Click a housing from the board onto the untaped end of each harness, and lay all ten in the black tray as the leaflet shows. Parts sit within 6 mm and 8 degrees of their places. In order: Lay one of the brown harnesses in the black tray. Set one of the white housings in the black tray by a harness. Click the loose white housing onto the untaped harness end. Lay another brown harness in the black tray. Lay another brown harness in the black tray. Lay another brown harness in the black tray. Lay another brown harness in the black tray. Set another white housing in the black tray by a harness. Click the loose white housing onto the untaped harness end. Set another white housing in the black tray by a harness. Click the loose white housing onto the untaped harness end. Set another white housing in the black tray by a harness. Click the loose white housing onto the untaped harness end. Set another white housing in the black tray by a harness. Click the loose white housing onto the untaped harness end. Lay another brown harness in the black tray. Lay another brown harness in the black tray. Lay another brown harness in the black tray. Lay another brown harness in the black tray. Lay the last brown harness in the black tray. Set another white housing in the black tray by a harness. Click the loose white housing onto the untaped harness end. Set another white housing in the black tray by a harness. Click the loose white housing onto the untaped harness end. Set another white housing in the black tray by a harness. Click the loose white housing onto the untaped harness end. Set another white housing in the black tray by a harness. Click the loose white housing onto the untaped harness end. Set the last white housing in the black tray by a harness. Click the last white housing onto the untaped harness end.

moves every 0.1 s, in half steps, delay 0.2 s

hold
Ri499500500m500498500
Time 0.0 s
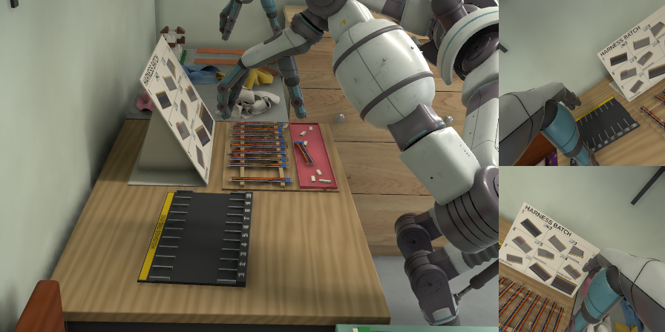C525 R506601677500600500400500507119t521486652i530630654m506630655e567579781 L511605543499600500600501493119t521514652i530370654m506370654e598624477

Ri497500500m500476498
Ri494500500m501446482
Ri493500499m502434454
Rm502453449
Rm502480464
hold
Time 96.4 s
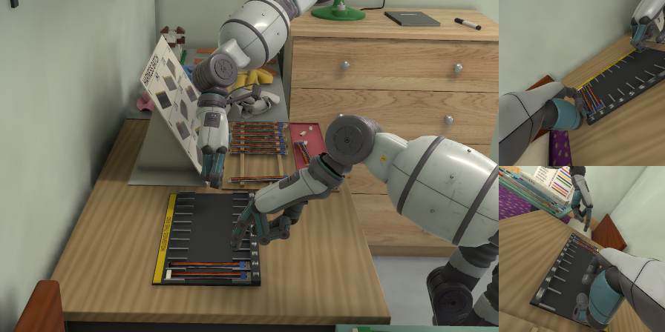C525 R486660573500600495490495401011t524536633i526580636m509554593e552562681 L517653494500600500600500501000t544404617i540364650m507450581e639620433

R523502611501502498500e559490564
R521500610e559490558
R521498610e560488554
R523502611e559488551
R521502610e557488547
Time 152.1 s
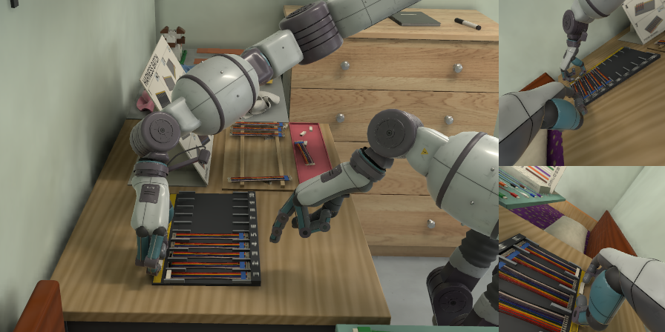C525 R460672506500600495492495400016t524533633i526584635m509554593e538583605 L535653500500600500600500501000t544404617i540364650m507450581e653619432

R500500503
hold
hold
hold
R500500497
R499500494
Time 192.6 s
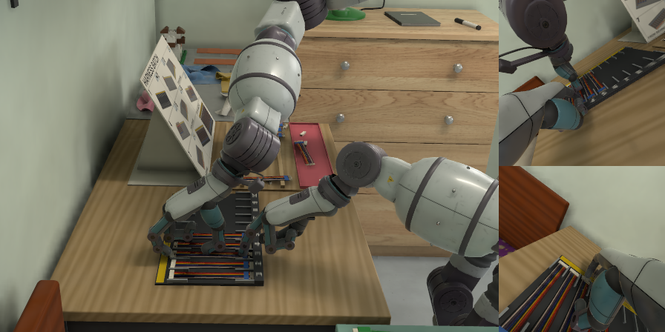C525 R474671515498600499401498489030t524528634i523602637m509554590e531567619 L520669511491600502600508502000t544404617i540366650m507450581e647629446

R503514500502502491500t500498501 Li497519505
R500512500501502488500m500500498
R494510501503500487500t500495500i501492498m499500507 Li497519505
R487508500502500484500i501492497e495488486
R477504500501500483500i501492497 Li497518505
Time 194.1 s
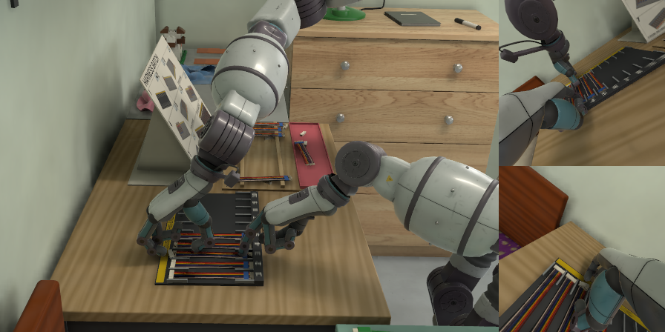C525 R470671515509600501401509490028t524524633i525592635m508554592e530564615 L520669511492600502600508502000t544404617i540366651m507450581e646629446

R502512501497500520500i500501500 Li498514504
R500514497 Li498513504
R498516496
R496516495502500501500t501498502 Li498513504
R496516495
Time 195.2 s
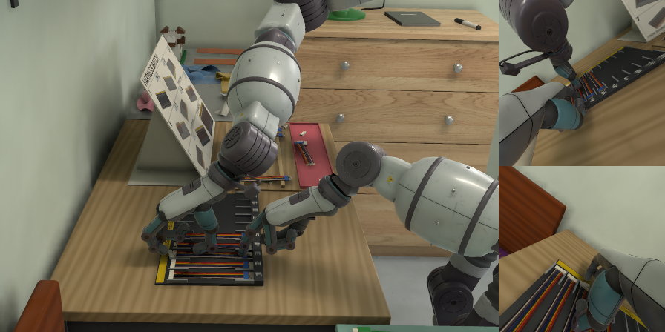C525 R470671515492600499401492490028t522525632i525593635m508554592e531567617 L520669511492600502600508502000t544404617i540364649m507450581e646629446

hold
Rt505496503
Rt504496503
R498516496501502498500
R496514495t504496503
R498514493
Rt503496503
Rt503497503 Li498514505
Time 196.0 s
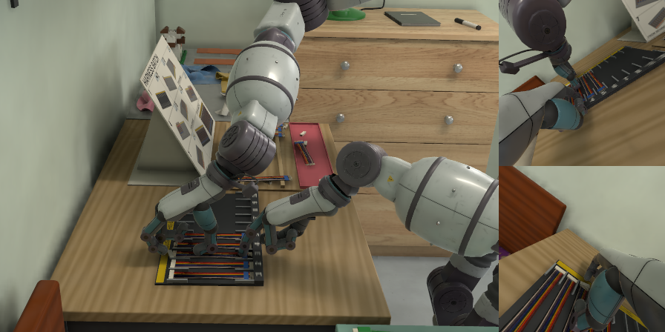C525 R470671514494600499401493490029t524524633i525593635m508554592e531567616 L520669511492600502600508502000t544404617i540364649m507450581e646629446

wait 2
Rt502497502
hold
Rt501497502
Li499514504
hold
R496514499501500496500t501497501 L500530497
R493512499502500481500 L497524498
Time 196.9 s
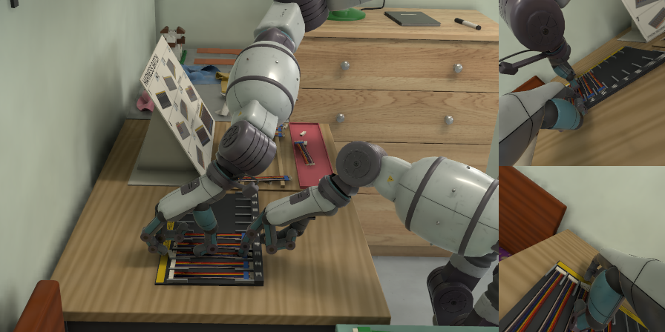C525 R470671514493600499401493490029t525524634i525593635m508554592e531567616 L521669511492600502600508502000t544404617i540364650m507450581e646629446

R490508503502500474500e494484485 L496518499i498513503
R491504505503500477500 L494514498i498512503
R494502508501500486500t500499501 L497512498i498510503
R498504509501500493500t499502499 Li498509502
R499504507i500500501 L502516497
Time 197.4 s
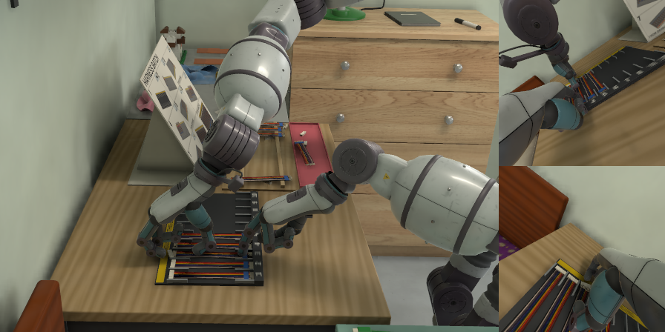C525 R469671515508600501401508490032t526521635i525593635m508554592e530564614 L519668511494600501600506502000t544404617i540368651m507450581e644629447

L504518495i498506502
Rt499501499 L505522494i498504502
L508526493
L509534495
L509540495i498504501
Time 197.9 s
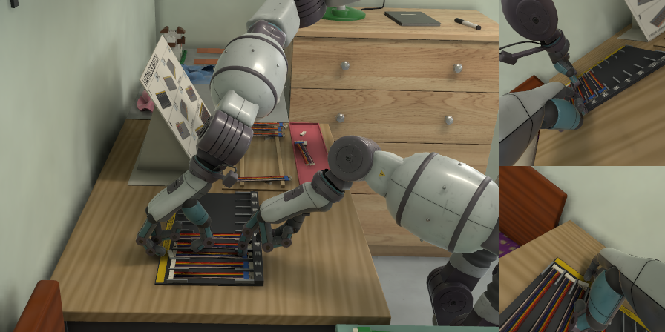C525 R469671516511599501401511490029t525524634i525592635m508554592e530564615 L519668511496600501600504502000t544404617i540369651m507450581e643629446

L509542495i498504501
hold
hold
Li497508503
Li497508504
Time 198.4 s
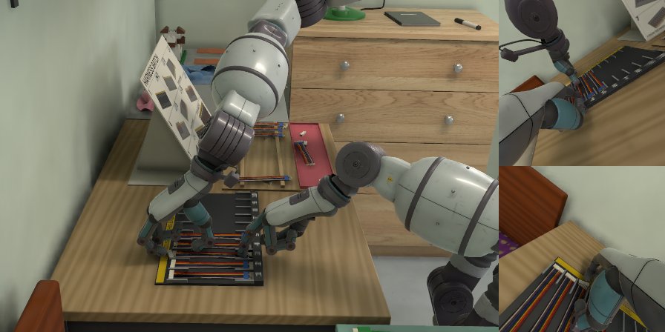C525 R470671516511599501401511490029t524524633i525593635m508554592e530564615 L521669511493600502600507501000t544404617i541362649m507450581e646629446

hold
Li497510504
hold
hold
Ri499500500 Li497513505
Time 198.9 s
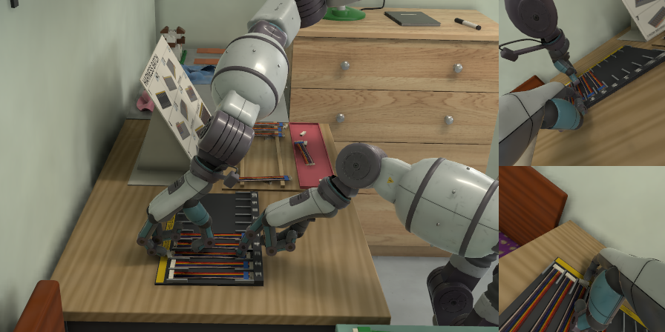C525 R470671516511599501401511490029t524524633i525592635m508554592e530564615 L520670511493600502600507501000t544404617i540360648m507450581e647629446

Li497514505
R493506499 L498524496
R490506500 L495516496i497515505
Ri499501500 L495512496i497515505
Ri499502500 L495510496
Ri499503500 L501510496i497513504
Ri499503501
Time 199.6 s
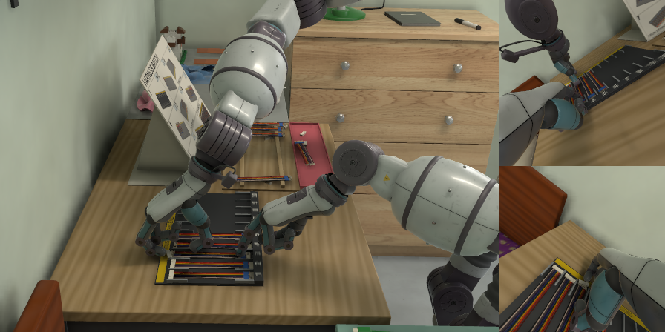C525 R469671516511599501401511490028t524524633i525591635m508554592e530564615 L520669511494600501600506501000t544404617i540364650m507450581e645629446

R498504499 L506516492
Ri499502501 L508516493i498510503e489498494
L511522493
L511528496i498509503
L512534497i498509503
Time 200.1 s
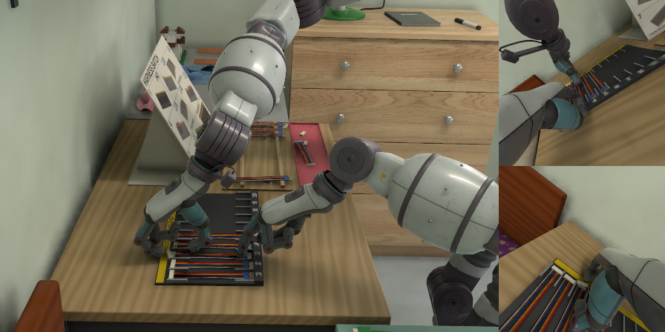C525 R468671516511599501401511490029t524524633i524592635m508554592e530564614 L520668510496600501600504502000t544404617i539366650m507450581e643629445

L514538495
L511538496
hold
L505532496i498515505
Ri499500501 Li498516505
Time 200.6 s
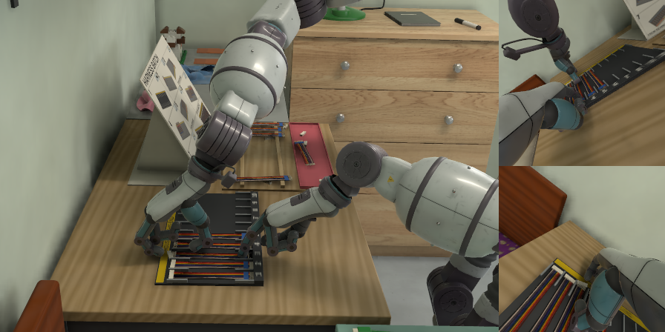C525 R469671516510599501401511490029t524524633i524593635m508554592e530564614 L521669510494600501600506502000t544404617i540360648m507450581e647628445

Li498517506
Li497518506
Li497519506
Li497520506
Rt500501500i500499501 Li497521506
R503506500499500502500i500498500 Li497521506
R510506500499500504500t501505500i501494499m501500498 Li497522507
R513508500501500506500t501510498i502489497m501500496
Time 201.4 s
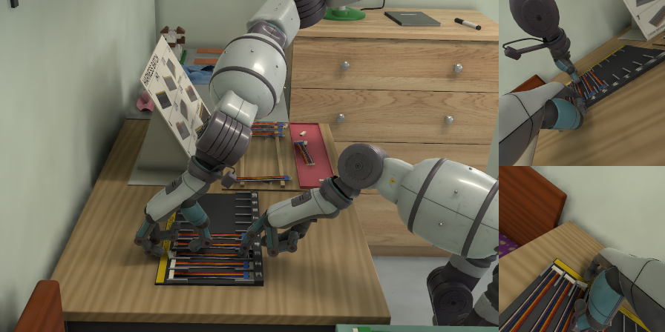C525 R468671516510599501401510490028t524525633i524592635m508554592e530564614 L521670510493600502600507502000t544404617i540361648m507450581e647628445

R513508500499500507500t500500501i500500501m500500501 Li497522507
R514510498500500510500t500497501 Li497523507
R517510498500500513500t499495501e502506507
R513512500t500497500e500504503 Li497523506
R507512501500498503500t500497500
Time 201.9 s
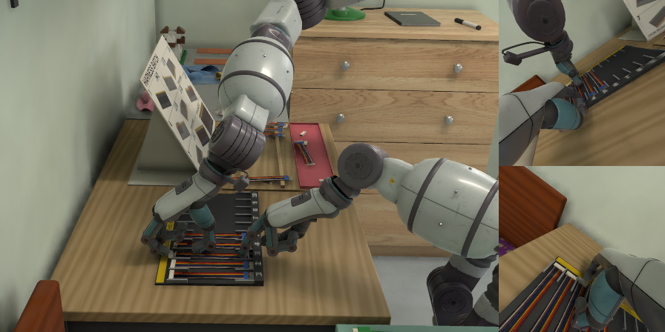C525 R471672516502600500400502491024t524528633i524592635m508554593e530566617 L521669510492600502600508502000t544404617i540362649m507450581e647628445

R503512500 Li497524506
Rt500497501i501496499
Ri501495499
Rt500497502 Li497523506
Ri500494499
R508512499t499497502
R517512498t499497502 Li497524506
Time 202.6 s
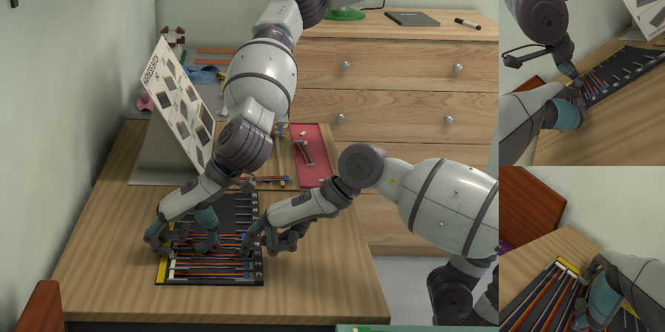C525 R472672516499600500400499490027t524526632i525593635m508554593e530565617 L521669510492600502600508502000t544404617i540363649m507450581e647628445

R524514498i501493499
R527516498t500497502
R527516498i501489499
R528518496i502486498
R525520497i502483497
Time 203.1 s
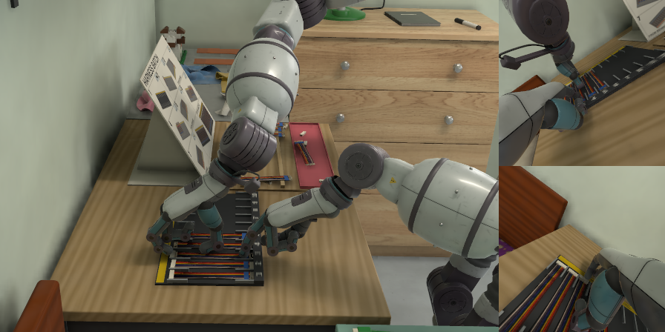C525 R474672516499600500400499490030t524525633i524597636m508554593e530566619 L521669510492600502600508502000t544404617i540364650m507450581e648628445

Rt500497501i502484497
R512520497i503481496
R507520498t501497501i503480496e501502493
R505520496i503479495
R505520496t501498501i503478495
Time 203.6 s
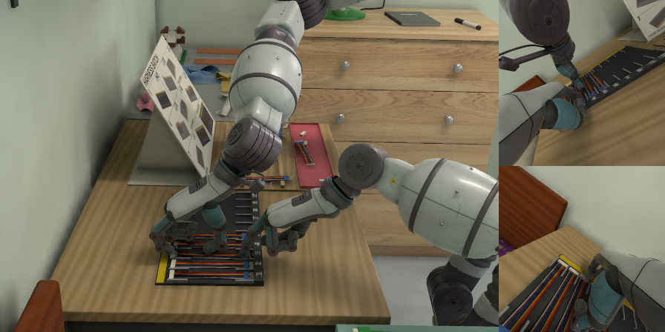C525 R475671516498600500400498491033t524524634i523601637m508554593e530566619 L521669510492600502600508502000t544404617i540364650m507450581e648628445

R505520496501498496500t501499500i503479494 Li496523506
R504518495501498493500t501500500i503479493
R502514497502498491500i503479493
R502512497501498488500t501501501i503480494 Li497523506
R494506495501498486500
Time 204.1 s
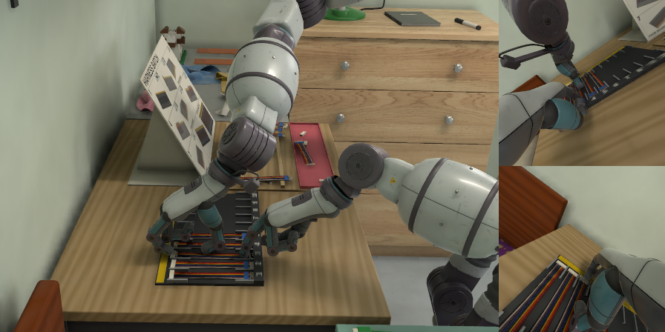C525 R473672516500600500400500491032t524522633i524595635m508554593e530565618 L521669510492600502600508502000t544404617i540364650m507450581e648628445

R486504495501498486500t502501500
R491502495500498490500t500501500i502487496
R499502494t499501499i502491497
R504502495i501494498
Rt498500500i500497499
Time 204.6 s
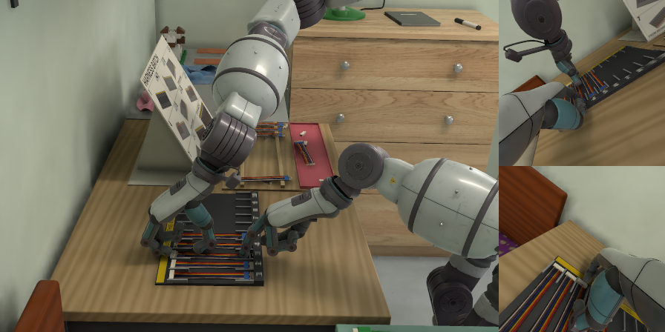C525 R470672516510599501401510491025t526523634i526583633m508554593e530565616 L521669510492600502600508502000t544404617i540365650m507450581e648628445

Rt499500500i500499499 Li497522506
Rt499500500i500501500 Li497521506
Ri499503501
R498506499501500498500i499505502 Li497522505
R498506499i499505501 Li497521505
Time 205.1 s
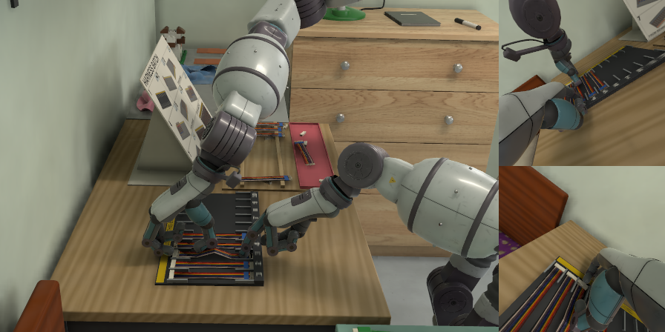C525 R471671516510599500401510490024t524524633i526583632m508554593e530564615 L521669510492600502600508502000t544404617i540364650m507450581e647628445

Ri499505501 Li497521505
Ri499505501
hold
Rt501500500
hold
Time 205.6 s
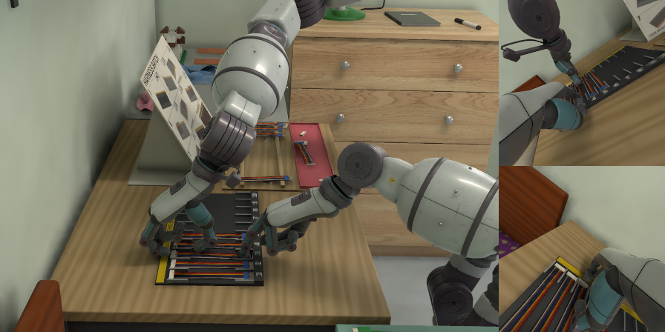C525 R471671516511599501401511490028t524524633i525590635m508554593e530564615 L521669510492600502600508502000t544404617i540365650m507450581e647628445

R500506500500500503500t500502500i500499500
R506510499499500512500t500502500i500498500m500500499e501502506
R514512498498500519500t500506499i501494498m500500497
R520510498499500514500t500501500i500499500m501500500 Li497520505
R520510500499500507500m500500501
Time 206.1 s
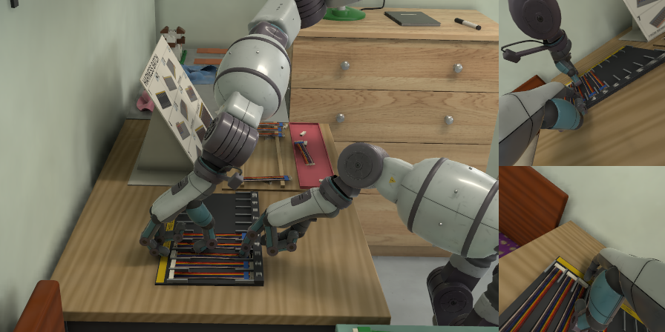C525 R471672516507600501401507490027t524525633i525591635m508554593e530564616 L521669510492600502600508502000t544404617i540364650m507450581e647628445

R521512499t500498501i500499501
R524514498500500500500
R526514500i501493500
R526516500t500499500i501490499
R521516499i502486499 Li497520505
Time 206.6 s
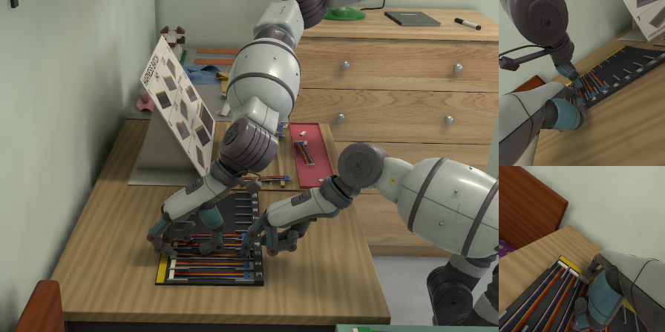C525 R474671515498600499400498491029t524527633i524598636m508554593e530566618 L521669510492600502600508502000t544404617i540364650m507450581e647628445

Ri502482498
Ri503478497
Ri503476496
Rt501500500i504474494 Li497520505
R516518499i504472493
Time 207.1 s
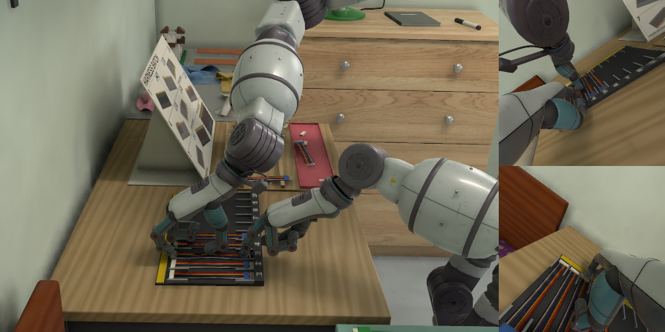C525 R476671515497600499400497491033t524526633i523603637m508554593e531566619 L521669510492600502600508502000t544404617i540364650m507450581e648628445

Ri504472492
Ri504472492
Ri505471491 Li497519505
Rt499498502i503481496
R514518498t500498500i502489497e499500494
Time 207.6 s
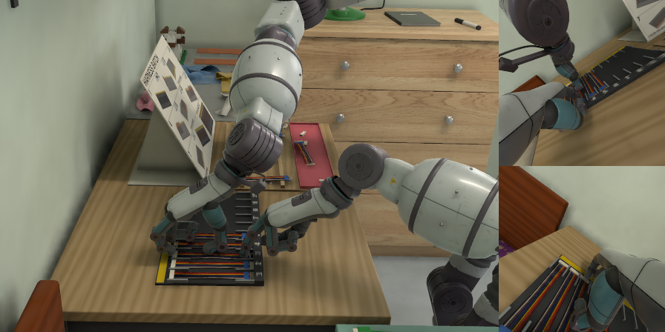C525 R475671516497600499400497491030t525526633i523598637m508554593e530566619 L521669510492600502600508502000t544404617i540364650m507450581e648628445

R508518499i502488496
R504518498t500498499i502486496
R504516498t500499500i502485496
R502514497502498494500i502485497 Li497520506
R502512497501498493500t500500501i502485497
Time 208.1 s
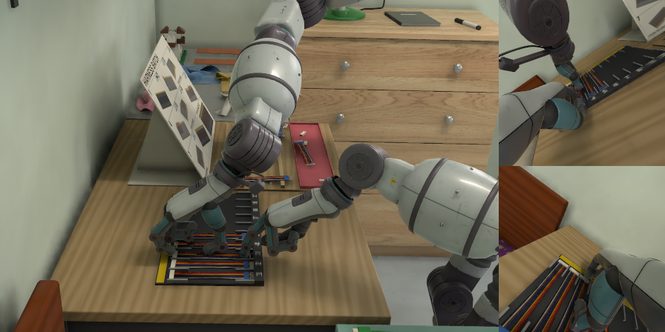C525 R475672516498600499400498491032t525524633i524597635m508554593e530565618 L521669510492600502600508502000t544404617i540363649m507450581e648628445

R501510498502500491500i502485497
R500508497501500488500
R490506497501500486500
R480504497501498483500
R482504497i501491498
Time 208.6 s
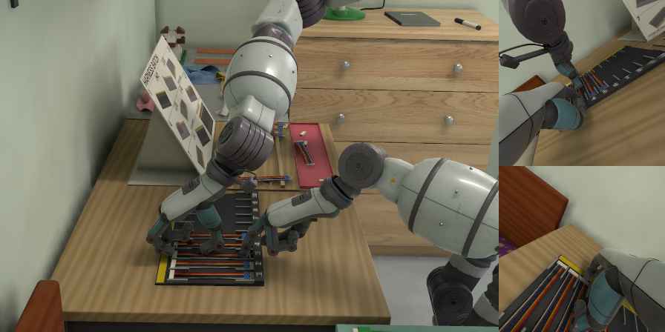C525 R473672516503600500400503491029t525523633i525592634m508554593e530565617 L521669510492600502600508502000t544404617i540364650m507450581e648628445

Ri500496499
Ri500500501
Ri499502501
Ri499504501
Ri499506501
